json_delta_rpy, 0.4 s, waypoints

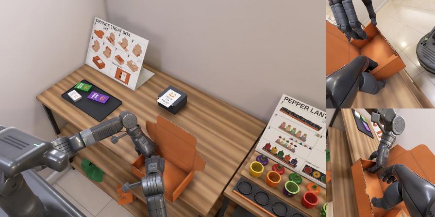R 427 16 903, 26 4 -96, 67 71 21, 55, tips 15 12 124, 21 82 125, 4 81 125, -13 82 122, -27 85 109. L 491 132 820, 1 6 -100, 4 100 6, 5, tips 15 -38 123, 21 -58 124, 4 -58 125, -12 -59 120, -27 -57 109. Base. Camera -27 -389 1958, 53 42 -74, 61 -79 -1

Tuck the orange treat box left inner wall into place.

{"right": {"position": {"x": -16.5, "y": 37.8, "z": 0.0}, "rotation": {"roll": 4.6, "pitch": -6.8, "yaw": -14.8}, "grip": 0.56, "thumb": {"thumb_x": 0.1, "thumb_y": -0.2, "thumb_z": 0.0}, "index": {"index_x": -0.8, "index_y": -0.7, "index_z": 0.4}, "middle": {"middle_x": 0.2, "middle_y": -0.1, "middle_z": -0.8}, "little": {"little_x": -0.1, "little_y": -0.6, "little_z": 0.0}}, "left": {"position": {"x": 0.9, "y": -0.4, "z": 0.0}, "rotation": {"roll": 0.0, "pitch": 0.0, "yaw": 0.1}, "grip": 0.00, "thumb": {"thumb_x": -1.1, "thumb_y": -11.1, "thumb_z": -4.0}, "index": {"index_x": -0.2, "index_y": 6.9, "index_z": -2.3}, "middle": {"middle_x": -0.5, "middle_y": 4.0, "middle_z": -1.9}, "ring": {"ring_x": 0.0, "ring_y": -0.1, "ring_z": 1.0}, "little": {"little_x": 0.0, "little_y": -1.1, "little_z": 0.0}}, "base": {"forward": -0.3, "left": -0.4, "turn_left": 0.0}}
